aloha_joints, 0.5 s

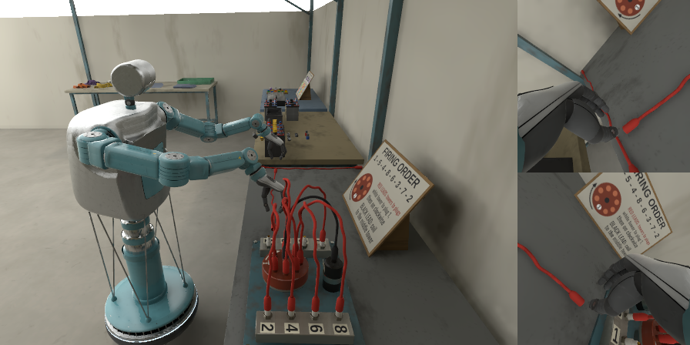R joints 92 13 -93 67 49 -68 54, 664 -84 84, 1 -19 -98, 99 10 -1, 32, tips 15 23 125, 21 70 126, 4 70 125. L joints 47 48 -17 80 44 -72 7, 602 464 81, -1 5 -100, -100 -7 1, 32, tips 15 -23 125, 21 -70 125, 4 -71 125. Torso joints 266. Base. Camera 800 -1107 699, -17 90 -41, 98 18 -2
[0.820, 0.830, -0.298, 1.393, 0.760, -1.259, 0.126, 0.34, 0.015, -0.023, 0.125, 0.021, -0.070, 0.125, 0.004, -0.071, 0.125, 1.603, 0.228, -1.624, 1.172, 0.851, -1.186, 0.949, 0.33, 0.015, 0.023, 0.125, 0.021, 0.070, 0.126, 0.004, 0.070, 0.125, 0.266, 0.000, 0.000, 0.000]

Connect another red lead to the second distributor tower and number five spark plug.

[0.806, 0.826, -0.301, 1.391, 0.750, -1.239, 0.126, 0.34, 0.016, -0.023, 0.125, 0.021, -0.070, 0.125, 0.005, -0.071, 0.125, 1.592, 0.224, -1.635, 1.167, 0.837, -1.174, 0.959, 0.34, 0.016, 0.023, 0.125, 0.021, 0.071, 0.126, 0.004, 0.071, 0.125, 0.266, 0.000, 0.000, 0.000]
